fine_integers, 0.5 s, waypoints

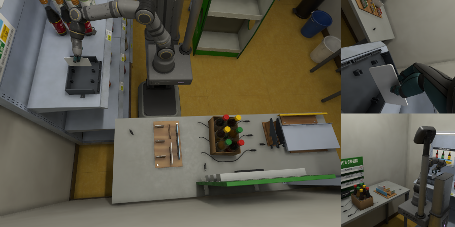R 149 -473 250, 6 -40 -91, 100 4 5, 0, tips 13 33 105, 18 45 106, 3 45 105. Base. Camera 782 -100 1098, -34 11 -93, 7 99 9
14933,-47322,25046,19405,20027,-3575,24,1317,3254,10451,1801,4538,10558,338,4538,10541,0,0,0

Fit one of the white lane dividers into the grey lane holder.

14874,-47547,21785,19276,20122,-3565,0,1281,3605,10374,1776,4285,10572,347,4413,10482,5,-10,3
